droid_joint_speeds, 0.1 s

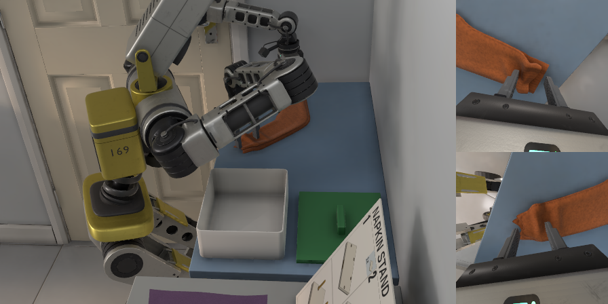R joints 113 3 -105 114 -77 69 -3, 287 55 25, 6 2 -100, 94 33 6, 52. L joints 111 48 -120 82 -70 77 -160, 507 298 26, -2 -6 -100, 13 99 -7, 52. Torso joints 267. Base. Camera -84 -1292 936, 19 81 -56, 96 -28 -8

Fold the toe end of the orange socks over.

[-0.04, -0.02, -0.08, 0.01, -0.08, -0.07, 0.03, 0.53, -0.07, -0.01, -0.02, -0.03, -0.02, -0.07, -0.02, 0.52, 0.005, 0.000, 0.000, 0.00]
